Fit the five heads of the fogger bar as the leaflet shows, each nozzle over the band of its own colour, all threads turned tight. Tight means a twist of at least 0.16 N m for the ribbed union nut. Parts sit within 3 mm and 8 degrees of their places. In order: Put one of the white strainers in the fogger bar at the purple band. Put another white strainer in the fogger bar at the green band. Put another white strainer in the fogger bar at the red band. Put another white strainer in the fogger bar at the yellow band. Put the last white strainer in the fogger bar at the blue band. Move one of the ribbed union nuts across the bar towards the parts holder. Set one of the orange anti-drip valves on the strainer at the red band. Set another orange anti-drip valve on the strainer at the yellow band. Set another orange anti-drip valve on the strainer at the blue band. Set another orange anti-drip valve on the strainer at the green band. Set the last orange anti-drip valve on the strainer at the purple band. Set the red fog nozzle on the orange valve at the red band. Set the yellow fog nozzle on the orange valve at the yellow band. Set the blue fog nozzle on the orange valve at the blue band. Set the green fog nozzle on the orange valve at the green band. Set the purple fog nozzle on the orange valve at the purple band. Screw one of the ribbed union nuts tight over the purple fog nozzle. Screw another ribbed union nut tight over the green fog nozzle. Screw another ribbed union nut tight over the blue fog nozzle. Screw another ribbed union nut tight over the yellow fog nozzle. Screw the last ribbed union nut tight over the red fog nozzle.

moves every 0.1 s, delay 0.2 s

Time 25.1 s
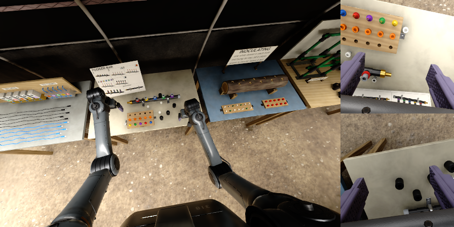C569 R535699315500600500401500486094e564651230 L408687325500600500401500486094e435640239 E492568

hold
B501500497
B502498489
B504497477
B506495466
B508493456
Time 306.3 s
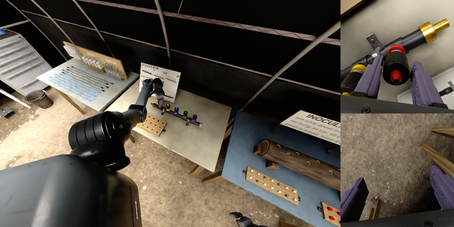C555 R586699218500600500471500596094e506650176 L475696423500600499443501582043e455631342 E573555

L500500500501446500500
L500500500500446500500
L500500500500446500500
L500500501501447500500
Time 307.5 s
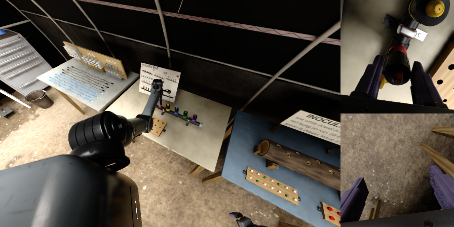C555 R586699218500600500471500596094e506651176 L475696423500600500497500400043e463636334 E573555

L500500500500446501500
L500500500500446501500e506494506
L500500500500447500500
L499500500500447500500
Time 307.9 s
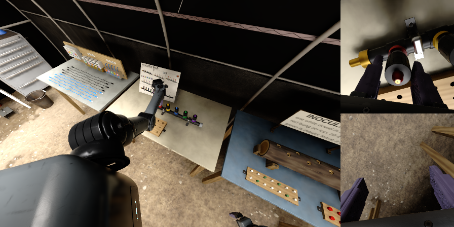C555 R586699218500600500471500596094e506650176 L475697423500600500572500430043e466634336 E573555

L500499501500447500500
L500500501500447500500
L500500500500450500500
L500500500499457501495
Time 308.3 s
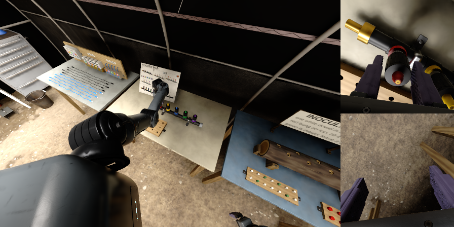C555 R586699218500600500471500596094e506651176 L475697423500600500600500506043e472629341 E573555

L500500499499473501500
L500500500500489500500
L500500500500497500500
L500500500
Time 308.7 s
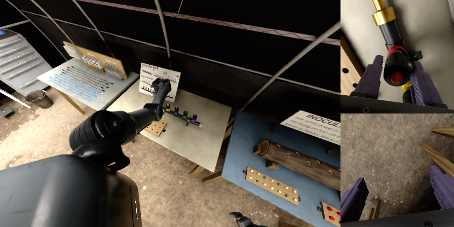C555 R586699218500600500471500596094e506651176 L475697423500600500583500556043e476624344 E573555

L500500500500500500495
L500500500
L500500500500500500495
hold
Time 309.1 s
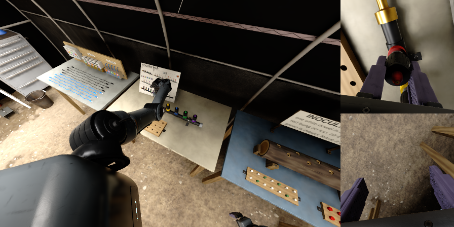C555 R586699218500600500471500596094e506650176 L475697423500600500582500558034e476624344 E573555

L500500500500500500495
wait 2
L500500500500520500500
L500500500500539500500
L500500500500548500500
L500500500500553500500
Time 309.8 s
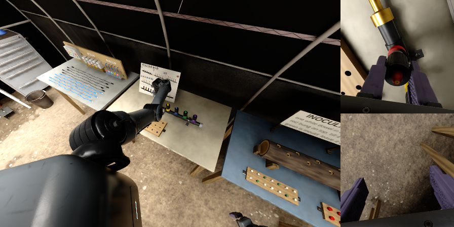C555 R586699218500600500471500596094e506651176 L475697423500600500595500531034e474626343 E573555

L500500500500554500500
L500500500500554500500
L499500500500555500500
L499500500500555500500
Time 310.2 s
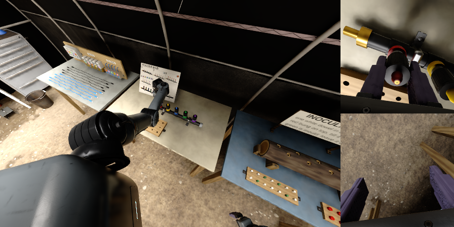C555 R586699218500600500471500596094e506650176 L475697423500600500588500453034e469632338 E573555

L499500500500554500500
L499500500500554500500
L499500500500554501500
L499500501500555501500
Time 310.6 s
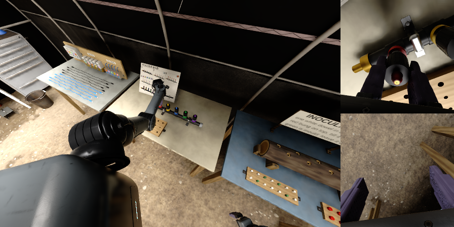C555 R586699218500600500471500596094e506650176 L475697423501600500524500403034e464636335 E573555

L498500501500555500500
L499500501500555500500
L499500501500555500500
L499500502500555500500
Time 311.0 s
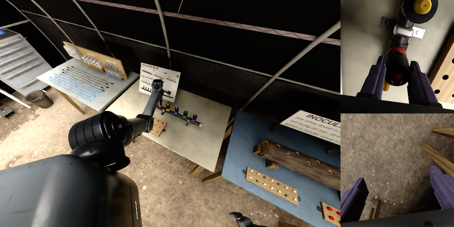C555 R586699218500600500471500596094e506650176 L475697422500600500444500417034e462637333 E573555

L499500502500554500500
L499500502501554500500e492496507
L499500502501554500500
L499500502501554500500
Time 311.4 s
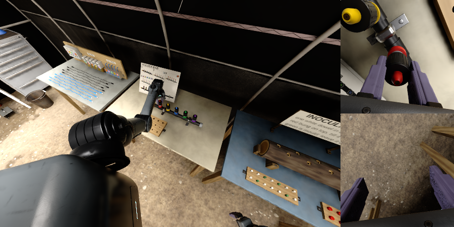C555 R586699218500600500471500596094e506651176 L475697422500600500401500486034e459636335 E573555

L500500502501555500500
L500500502500555500500
L500500502500554500500
L500500502501554500500
